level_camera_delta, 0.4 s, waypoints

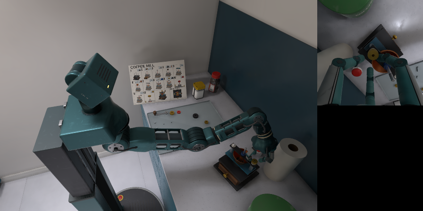R 427 808 488, 0 100 0, -75 -1 66, 34, tips 0 -25 152, 23 13 153, -21 12 152. Base. Camera 991, -3 68 73, 100 4 0

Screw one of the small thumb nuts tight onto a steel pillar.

R482500496500500500498t500500500i498499499m500500500
